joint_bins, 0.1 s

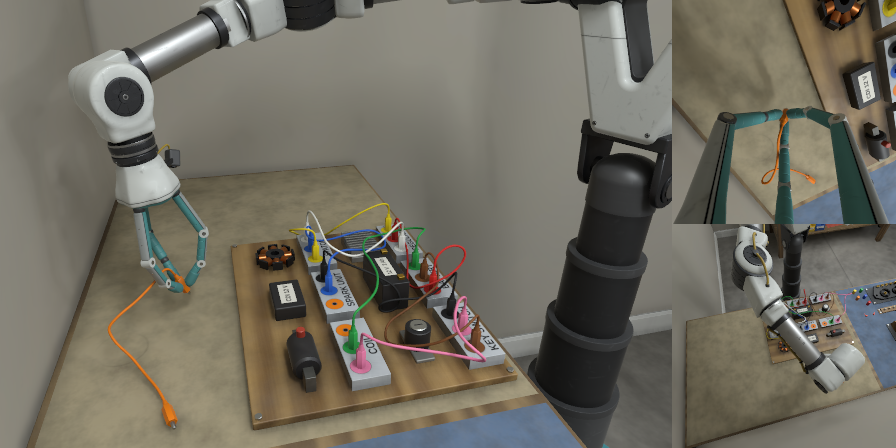R joints 84 35 -109 47 -75 78 83, 639 -298 52, -14 3 -99, -28 96 7, 6, tips 0 -9 199, 8 5 199, -8 5 199. Torso joints 466. Base. Camera 785 384 474, -48 -76 -44, -85 53 0

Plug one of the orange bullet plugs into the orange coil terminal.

130 129 128 132 127 129 129 18 128 128 128 127 128 127 129 127 127 128 128 128 128
